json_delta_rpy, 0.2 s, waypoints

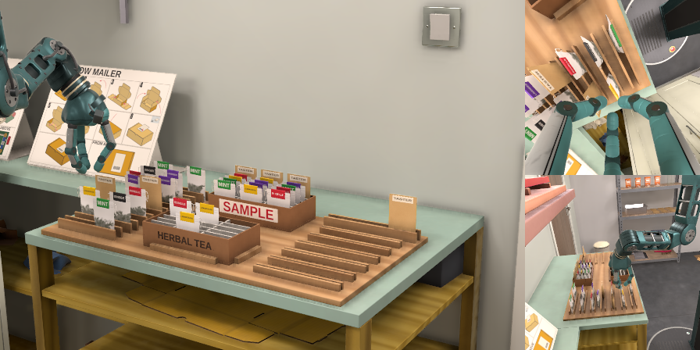R 401 74 140, 0 -1 -100, -56 83 -1, 20, tips 0 -18 153, 16 9 152, -16 9 152. Base. Camera -853 -1279 614, 78 56 -27, 58 -82 -1

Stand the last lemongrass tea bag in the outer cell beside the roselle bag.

{"arm": {"position": {"x": 0.0, "y": 0.1, "z": -0.1}, "rotation": {"roll": 0.2, "pitch": 0.1, "yaw": 0.0}, "thumb": {"thumb_x": 0.0, "thumb_y": 0.3, "thumb_z": 0.0}, "index": {"index_x": 0.0, "index_y": 0.3, "index_z": 0.0}, "middle": {"middle_x": 0.0, "middle_y": 0.3, "middle_z": 0.0}}}
